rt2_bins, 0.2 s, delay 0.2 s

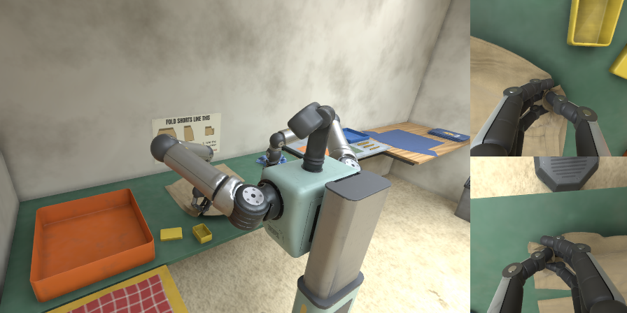R 431 -181 100, 1 0 -100, 0 100 0, 0, tips 0 -2 141, 23 -3 142, 0 14 148, -23 -2 143. L 526 165 55, 0 1 -100, 1 100 1, 0, tips 0 4 141, 23 -1 143, 0 -14 147, -23 -1 143. Base. Camera -414 632 830, 75 -52 -42, -54 -84 7

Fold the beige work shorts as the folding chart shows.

0 142 129 148 128 128 128 255 128 128 127 128 128 128 128 127 127 128 128 128 133 128 136 128 128 128 255 128 128 128 128 128 128 128 128 128 128 128 128 128 128 128
